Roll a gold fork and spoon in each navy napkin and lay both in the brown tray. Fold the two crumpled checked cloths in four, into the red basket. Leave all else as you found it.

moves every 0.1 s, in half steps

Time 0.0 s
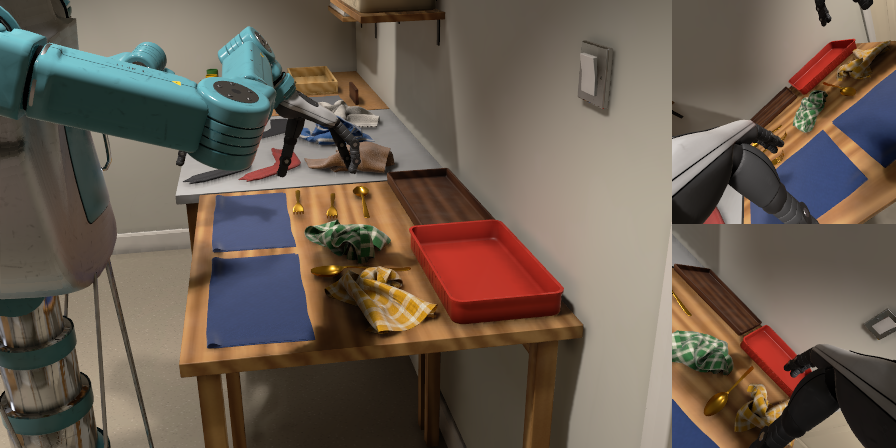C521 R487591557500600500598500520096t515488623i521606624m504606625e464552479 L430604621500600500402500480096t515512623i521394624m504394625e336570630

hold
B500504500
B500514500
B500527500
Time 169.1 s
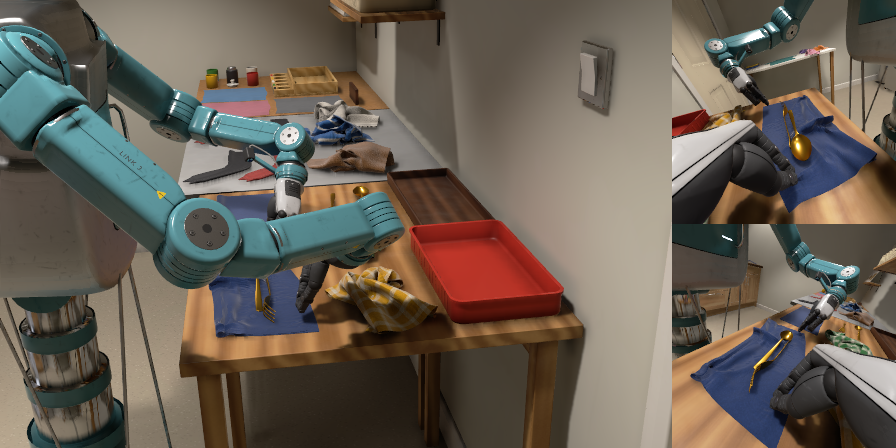C521 R480639528458590490477500597000t515540625i517551626m506544572e452588470 L461640589461591484463500593000t515460624i518449626m507456568e410588648

R500502498503500484500t500489500i499514502m500500501 L498500500507498485500t500512500i499484502m500500505
R499502496506502481500t500483500i498519501m500500502 L498500500508498481500t500517500i498480501m500500506
R498502498506502481500t500485500i499515500 L498500500508498481500t500515500i499485500
R498502498504502480500i499512498 L498500500508498481500t500509500i499489498
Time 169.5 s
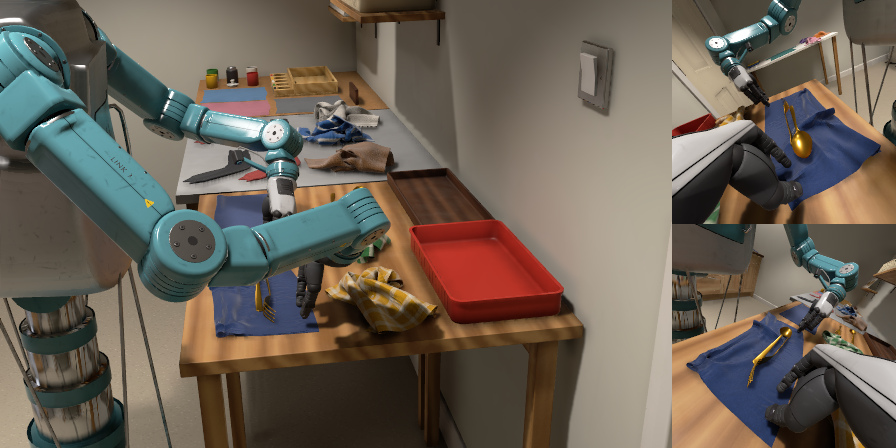C521 R481640528470595493478500597013t515527625i516565627m506544574e449590464 L461641589472595488461500592014t515474624i516434627m507456573e405587651

R498502498504500480500t500497499i499506498 L498500500508498481500t500503500i499495499
R500502498504500480500 L498500502508498481500i499497499
R500502498504502480500 L498500500508498483500
R498502498506502481500 L498500500508498483500t500499500
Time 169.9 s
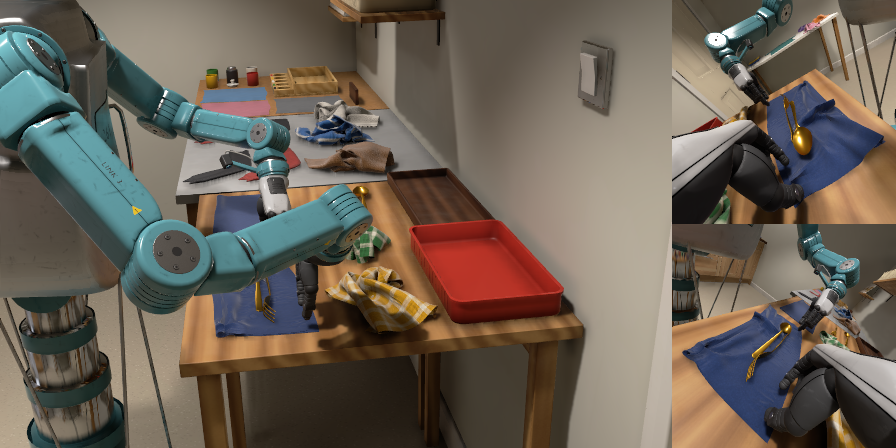C521 R481640527486599497479500598019t515524624i515571625m507544574e445591459 L461641590487599495460500592019t515477624i515430625m507456574e401587654

R498504498506502481500 L498500500508498481500
R498504498504500480500t500500501 L498500502508498481500
R498502498504500482500 L498500502508498483500i500501500
R498500500502500490500 L498500500504498491500
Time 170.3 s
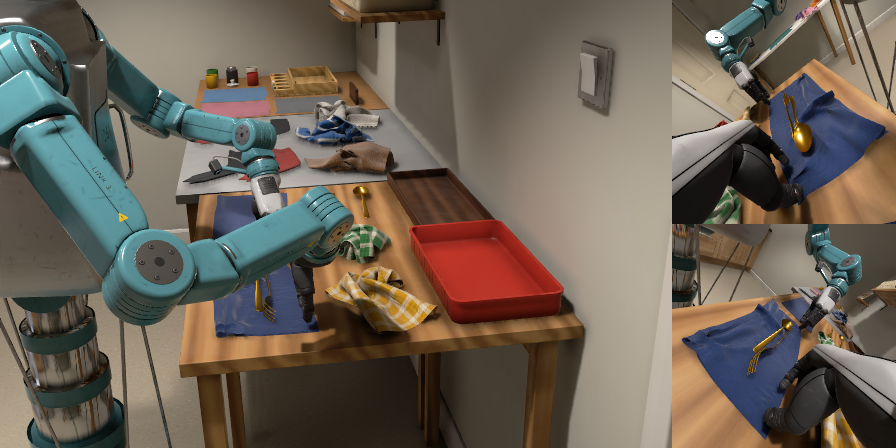C521 R481641527499600500479500598019t515524625i515571625m507544574e441592454 L461641590500600500458500591018t515476624i515430625m507456574e397587656

hold
hold
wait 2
R500504498 L500506498
R502508498500502500500 L500510498
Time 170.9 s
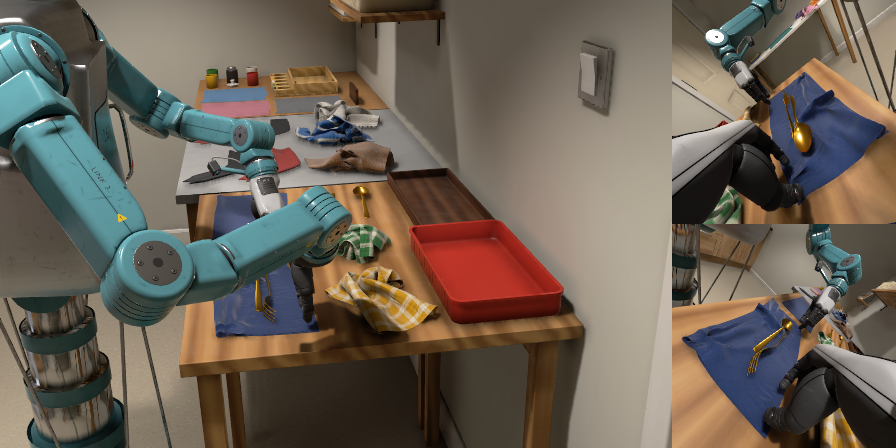C521 R481641527500600500479500598019t515524625i515571625m507544574e440592454 L461641590500600500458500591018t515476624i515430625m507456574e397587656

R500510500 L500510498
R500510500 L501510496
R500510500500500498500 L501510496
R500508500 L503508496
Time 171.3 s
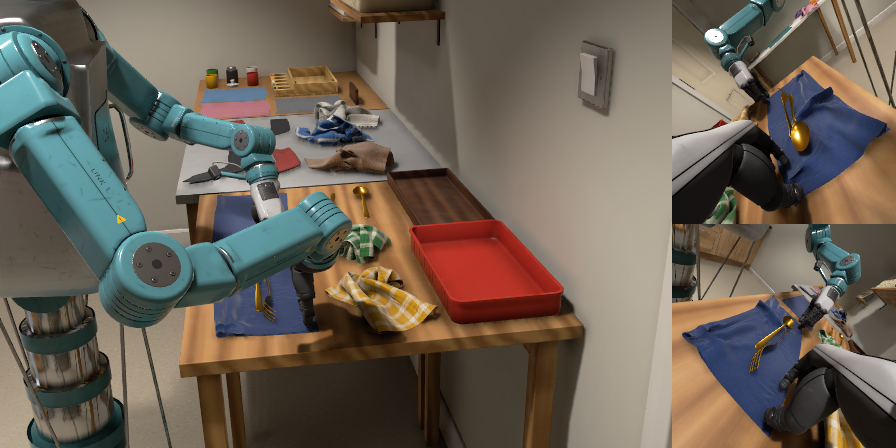C521 R482643527500600500480500598019t515524625i515571625m507544574e440592454 L461643589500600500458500591018t515476624i515430625m507456574e397588655

R500506500
L500502500
R500500500
Ri500499501
Lt500499500i500501500
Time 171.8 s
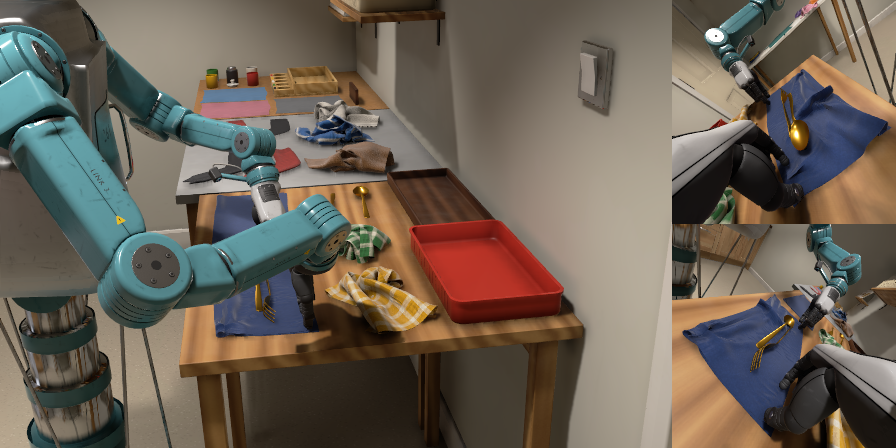C521 R481644527500600500480500598019t515524625i515571625m507544574e439593454 L462644589500600500458500591018t515476624i515430625m507456574e397588654

Ri500499500 Lt500495499i500505499m500500499
R500502500 L500502500t501491498i501509498m500500497
R500506500i500499499 L500506500t501491498
R500508500 L500508500t500503501i499496501m500500501
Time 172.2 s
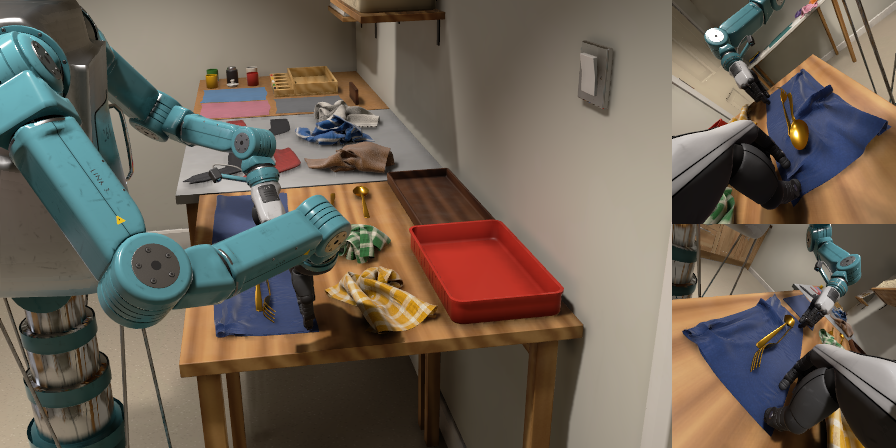C521 R482644527500600500480500598018t515524625i515570625m507544574e439593454 L462645589500600500458500591007t516469623i516438624m507456571e397589654

R500500500t500501500 L500500500t499507502
Lt499509502i499491502
Lt499507501i499494501
Lt500505501
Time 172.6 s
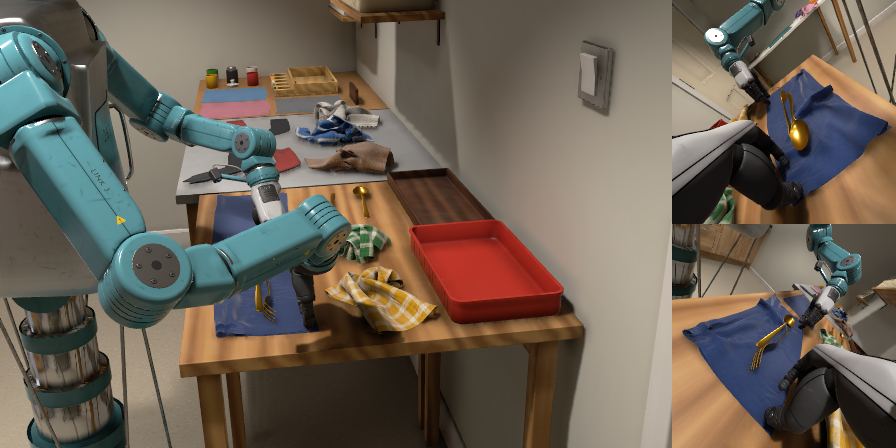C521 R482644527500600500480500598017t515524625i515569625m507544574e440593454 L462644589500600500458500591016t515475624i515431625m507456574e397589654

Lt500504501i499496501
hold
Rt500502499i500501500 Lt501500500i500499500
R500502502t500506500i500496501 L500504500t500493500i500507500
R500504502 L500506498
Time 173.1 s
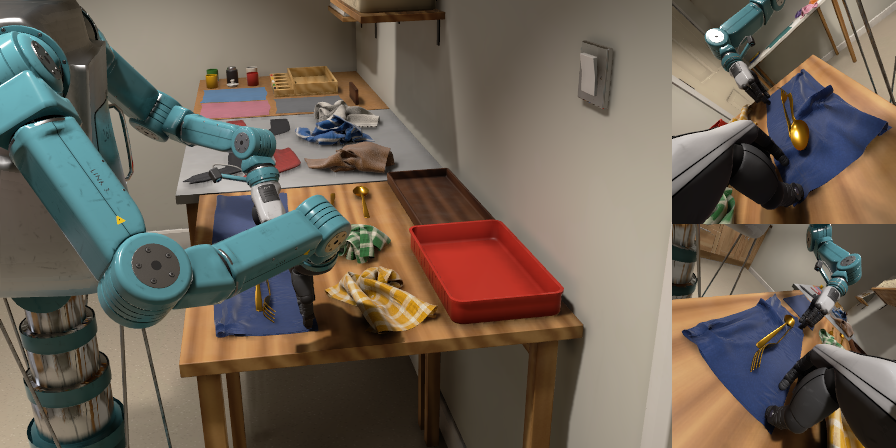C521 R481644527500600500480500598014t515527624i515568626m507544574e439593454 L462644589500600500458500591016t515475625i515432626m507456574e397589654

R499506504i500496500 Li500507500
R500508502t500505500i501493500 L500506498t500494499i501508499
R500508502t500505500i501493500 L502506498t501494499i501508499
R499508504t500506500 L503506496t501494500
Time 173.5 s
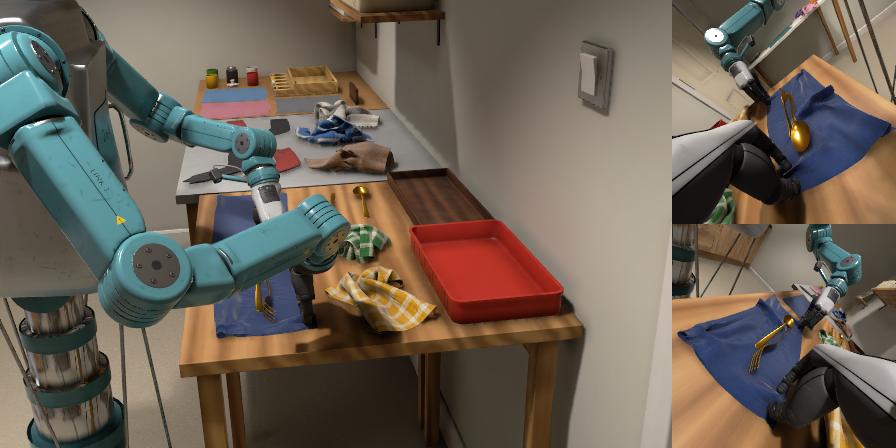C521 R481644528501600501480499598006t515532625i516562626m507544574e440593455 L462644588500600500458500591004t515468624i516441625m507456574e398589654

Rt500505500i501492500 Li501505500
R500508502t500506499i501492499 L500506498t500496500i500504500
R500506502t500506499i501492499 L501506496t500494499i500505500
Rt500505500i501491499 Lt500493500i500505500
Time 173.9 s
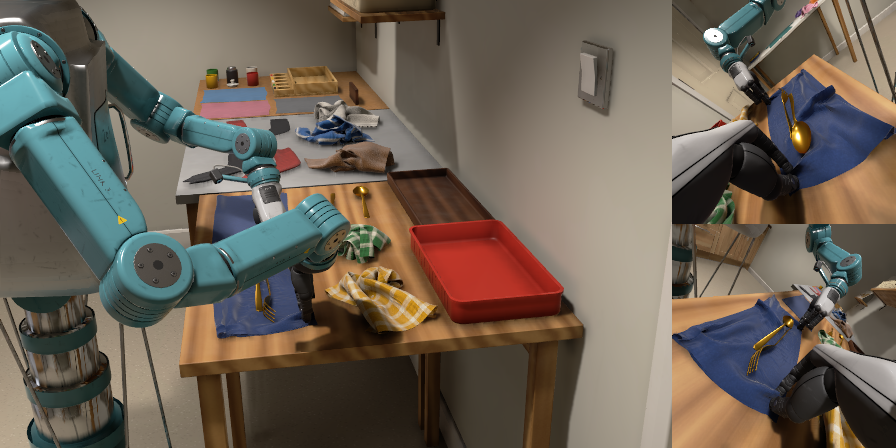C521 R481644529500600501480499598000t515539624i516555626m506544574e440593455 L462644587500600500458500591000t515463624i516445626m507456574e398589653

R498506500 L500506498i501505500
R498508502t500504500i501494499 L500506498t500495500i501506499
Rt500506499i500498499 Lt500493499i501507498
R500508500t500507498i501493498 Lt501488497i501510497
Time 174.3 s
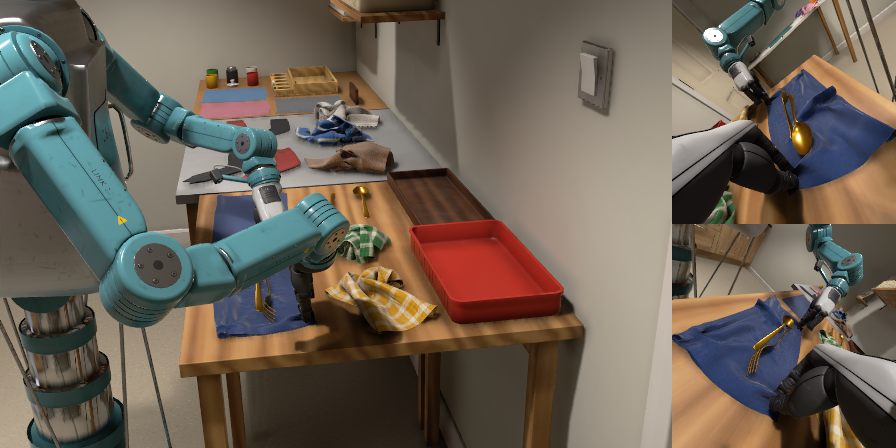C521 R481644529501600501480500598000t515539625i517554626m506544574e440593455 L462644587500600500458500591000t514462626i516447626m507456574e398589653

R500506500t501514495i502486495m500500498 Lt502481493i503517493m500500497
Rt502522491i504479491m500500497 L500506500t503475490i504523490
Rt502523490i504478490 Lm500500497
Rt502524491m500500497 Lm500500497
Rt502523491m500500497 Lm500500497
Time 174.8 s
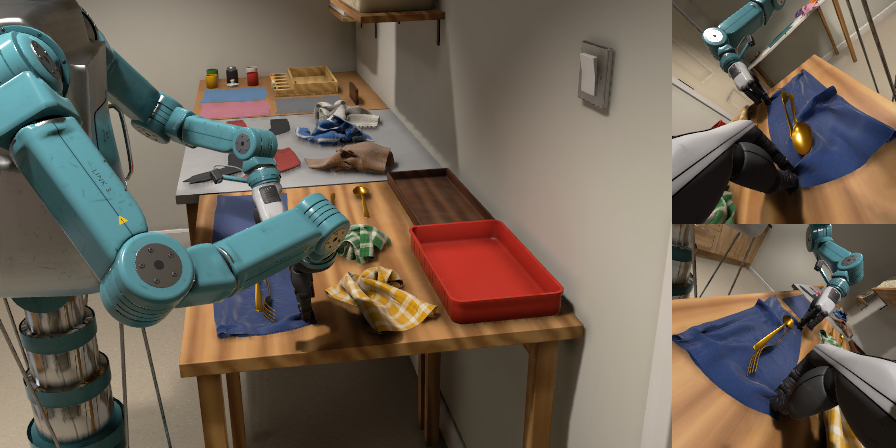C521 R481644529501600500480500598000t515540625i516553626m507544571e440593455 L463644587500600500458500591000t515461626i517447626m507456570e398589653

Rm500500497 Lm500500497
Rm500500497 Lm500500497
Rm500500497 Lm500500497
Rm500500497 Lm500500497
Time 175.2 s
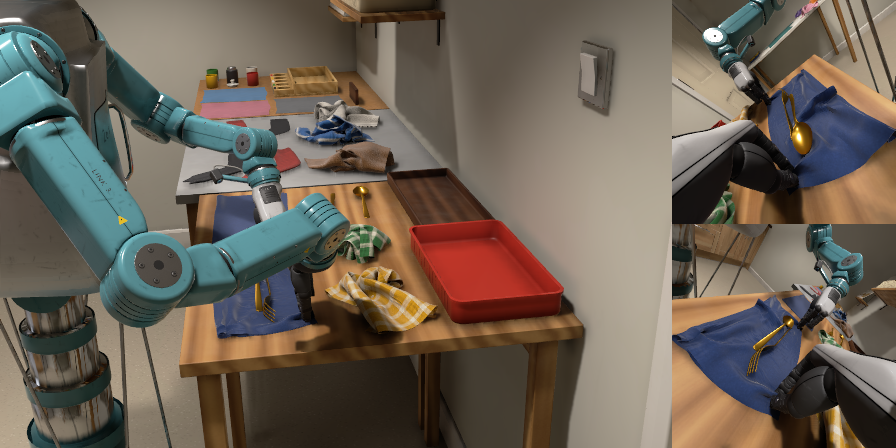C521 R481644529501600501480500598000t515540625i516554626m507544567e440593455 L463644587500600500458500591000t515461626i517447626m507456566e398589653

Rm500500497 Lm500500497
Rm500500497
Lm500499498
Rm500501498
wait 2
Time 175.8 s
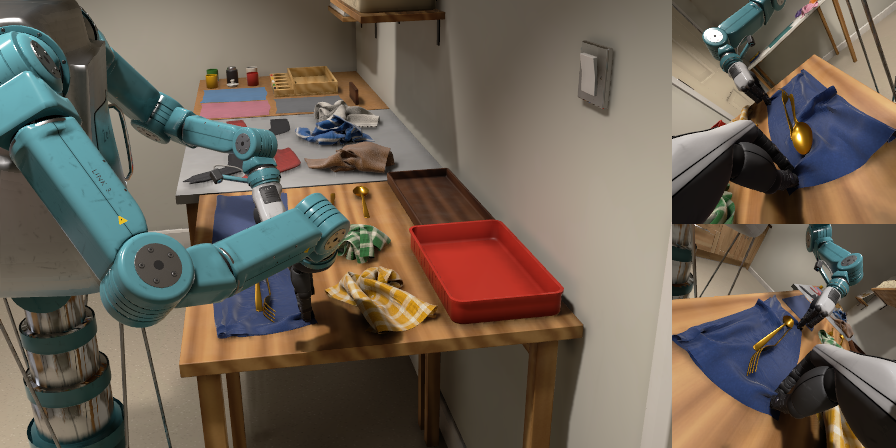C521 R481644529501600501480500598000t515540625i516554626m507545563e440593455 L463644587500600500458500591000t515461626i517447626m507455563e398589653

hold
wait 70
R496500499501500494500 L498498502503500495500
R495492497502500488500 L496490501504500489500
R495484497503500486500 L495484503505500487500
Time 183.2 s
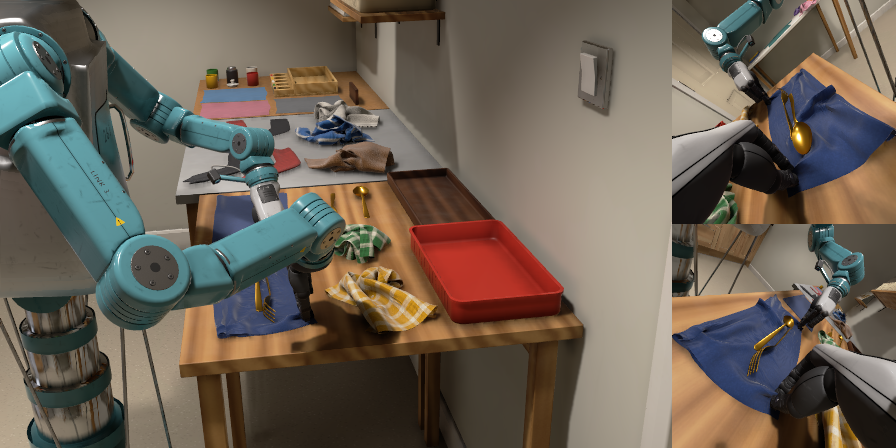C521 R481644529503600501480500598000t515540625i516554626m507545563e438593454 L462644587503600502458500591000t515461626i517447626m507455563e397589654

R495482497503500486500 L495482505507500487500
R495482497503500484500 L495482503507500485500
R495482497503500486500 L495484503507500487500
R496488497502500492500 L498490502504500493500
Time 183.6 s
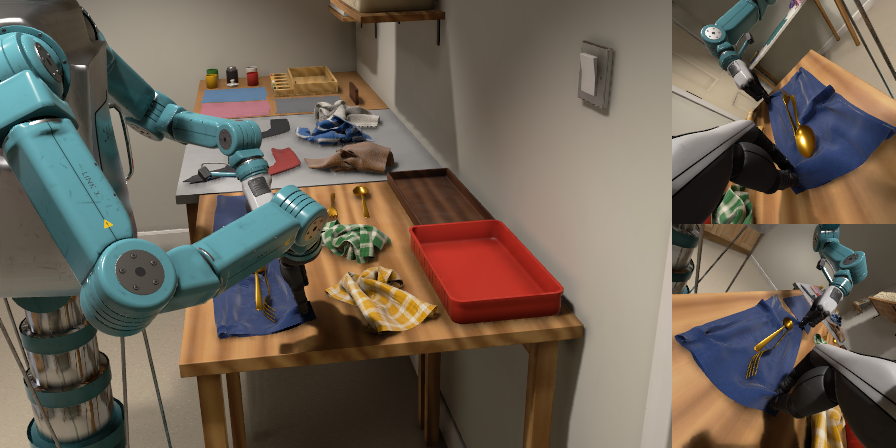C521 R480639528515599503480500598000t515540625i516554626m507545563e436593449 L462639588514599507458500591000t515461625i517447626m507455563e394588656

hold
L500500502
hold
hold
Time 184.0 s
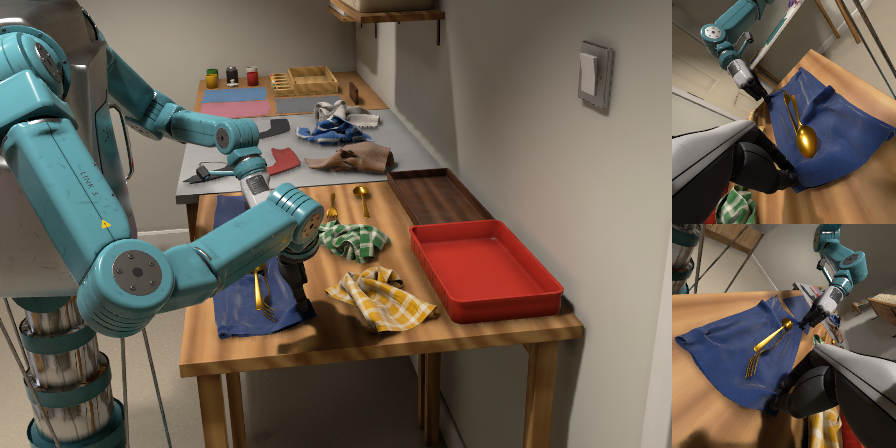C521 R480639528516599504480500598000t515540625i516554626m507545563e435592449 L462639588515599507458500591000t515461625i517447626m507455563e394588656

hold
hold
hold
hold
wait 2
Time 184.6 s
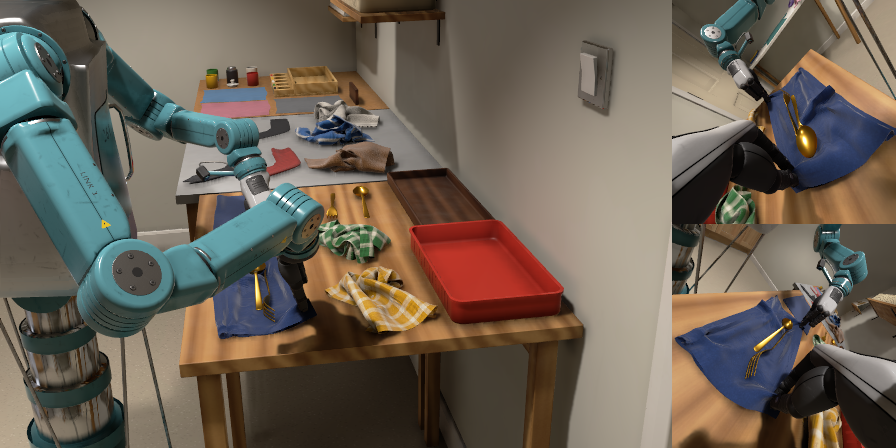C521 R480639528516599504480500598000t515540625i516554626m507545563e435592449 L462639588515599507458500591000t515461625i517447626m507455563e394588656

hold
R492496498500500490500 L496498499504502491500
R487492495502500482500 L492496498508504483500
R483490494504500480500 L488494500508504481500
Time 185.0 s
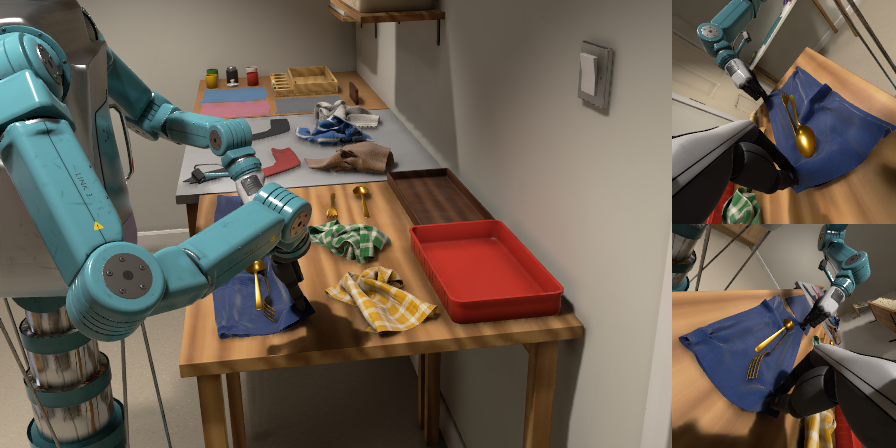C521 R478638528525597505480500598000t515540625i516554626m507545563e433592446 L461638588523597510460500592000t515461625i517447626m507455563e392588657

R485490495504500480500 L488494500508504481500
R486490497504500480500 L488496500508504481500
R487490495504500480500 L488496500508502481500
R487490495504500478500 L490496500508502481500
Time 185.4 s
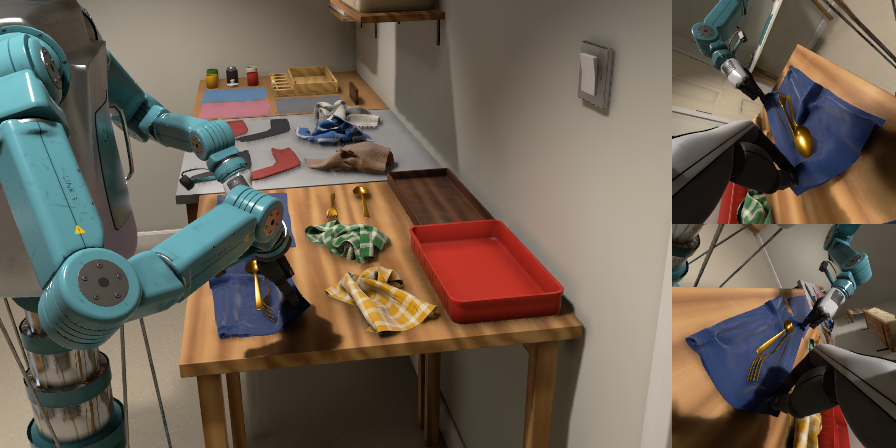C521 R476635527539592508480500598000t515540625i516554626m507545563e427592441 L459637588537592515462501592000t515461625i517447626m507455563e387589657

R485492495504500478500 L490496500508504481500
R483496494504500480500 L488498500508504481500
R483500494504500480500 L488500500508504481500
R482502496504500480500 L488502500508504481500
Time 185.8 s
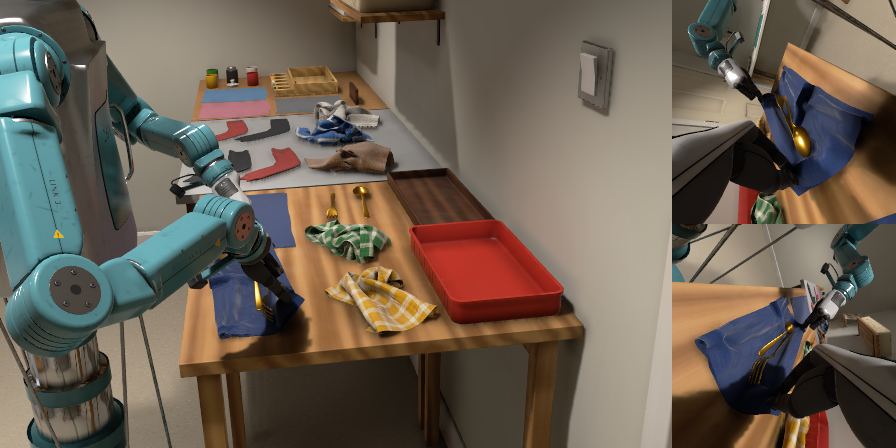C521 R473634526552585511480500598000t514540625i516554626m507545563e420591437 L457636588550585518465501594000t515461625i517447626m507455563e381590657

R480504496504500480500 L486504499508504481500
R481504494504500480500 L486504499508506481500
R481504494502500478500 L485504501508506481500
R483504494502500478500 L488504500508504481500
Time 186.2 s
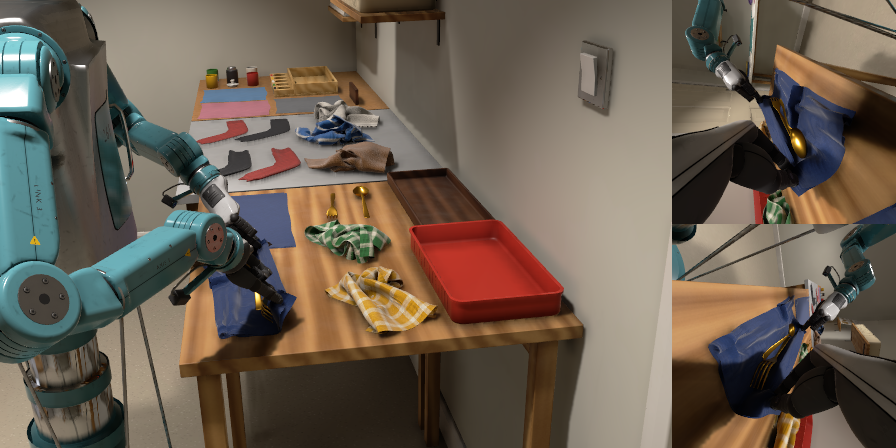C521 R469635526564575513480500598000t514540625i516554626m507545563e412592434 L454636588562576520468500595000t515461625i517447626m507455563e375591657

R483504494504500482500 L488504500508504481500
R489502496502500488500 L492502500
hold
L502502502500500498500
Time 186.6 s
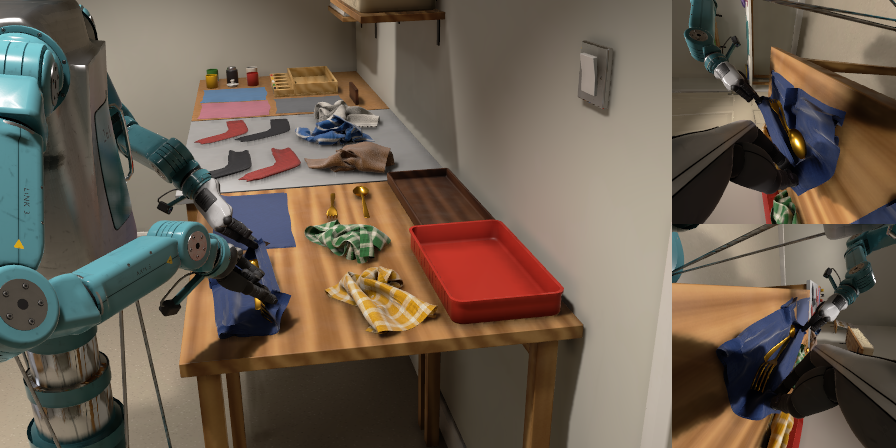C521 R467635525570570514480500598000t514540625i516554626m507545563e406592433 L453636587567571521470500595000t515461625i517447626m507455563e370592656

hold
hold
R496504499502504492500 L496502501504500493500
R490506498501508484500 L492504500505502485500
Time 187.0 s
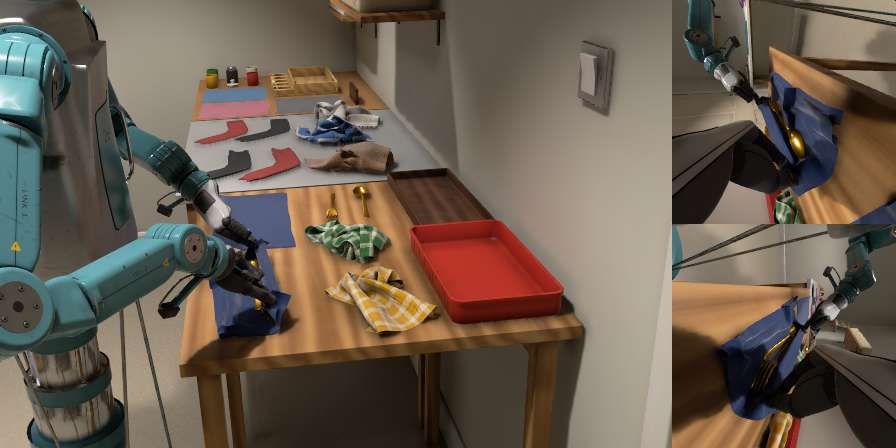C521 R467635525571569514480500598000t514540625i516554626m507545563e404592433 L453637587569569522470500596000t515461625i517447626m507455563e369592655

R486506497502508480500 L488504500506504481500
R486504499502508478500 L488504500506504479500
R488506498502508478500 L490504500506502479500
R486506497502508480500 L490506500506502479500
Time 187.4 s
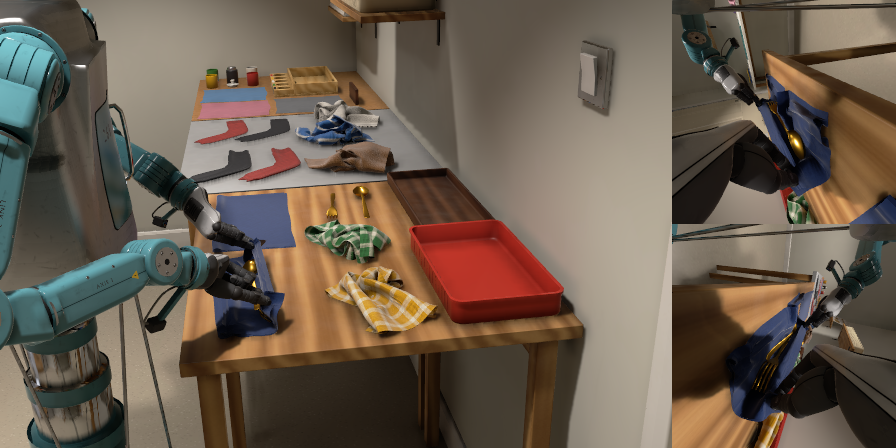C521 R464635525583555511487501599000t514541625i516554626m507545563e391596437 L451637587581555522473500596000t515461625i517447626m507455563e360594652

R486506499504508480500 L490504498506504479500
R488506500504510478500 L490504500506504481500
R490506498502508478500 L492506500506502481500
R490506498501508478500 L494506499504502478500
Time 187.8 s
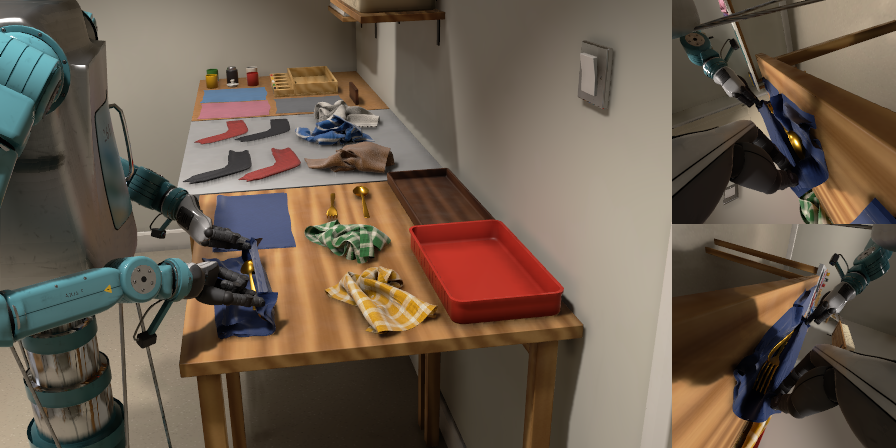C521 R462636525591541507492500600000t514541625i516554626m507545563e376597444 L449637586589541522476500597000t515461625i517447626m507455563e351596646

R492506498501508478500 L494506499504502478500
R492508498500506480500 L494506501506502479500
R492508500500506480500 L494506501506502479500
R492506498501508478500 L496506501504502478500
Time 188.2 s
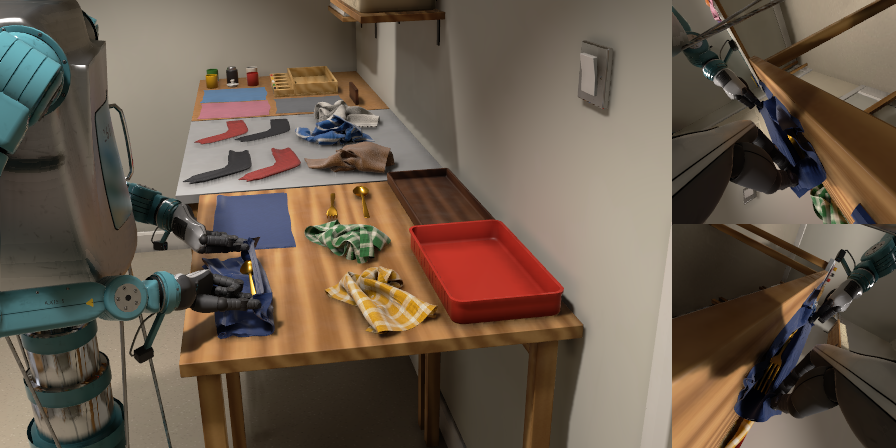C521 R460637524597526503497500600000t514541625i516554626m507545563e365598454 L448637586594526521478500598000t515461625i517447626m507455563e338599630

R492506498501508478500 L494506501504502478500
R494506499500506480500 L494506501506502481500
R498504500500504488500 L498504502504500489500
R500502500
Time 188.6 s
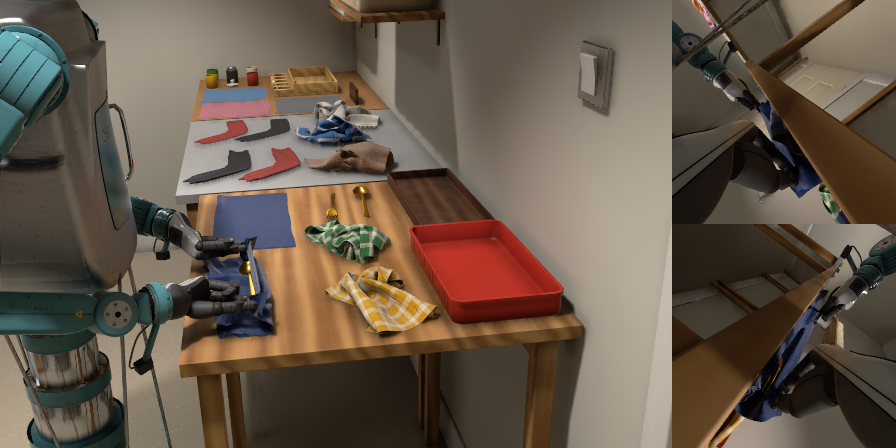C521 R459637524599514499501500600000t514541625i516554626m507545563e358598464 L447638586597514520480500598000t515461625i517447626m507455563e331600611

hold
hold
R496504497500500498500 L494502499498500498500
R491506496501500496500 L490504498499500496500
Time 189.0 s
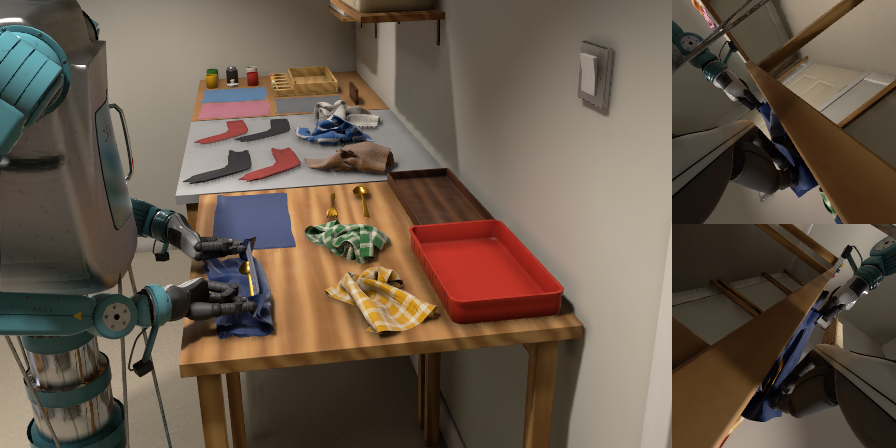C521 R458638524599513499501500600000t514541625i516554626m507545563e357598464 L446639586597513520480500598000t515461625i517447626m507455563e331600610

R487508495499500494500 L488506498501500494500
R487508495 L488506498501498494500
R489508496501500496500 L488508498499498496500e495496483
R491510496 L490506498499500496500e496498497
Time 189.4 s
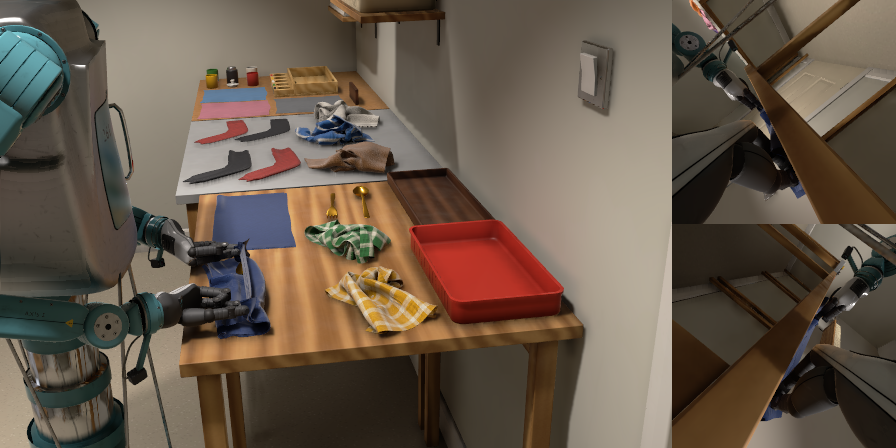C521 R456639523600509499501500600000t514541625i516554626m507545563e355597466 L444640585597510521479500598000t515461625i517447626m507455563e329599604

R490510498 L490506500e495498503
R490510498500500500500 L490506500e495496503
L494504499e497498504
hold
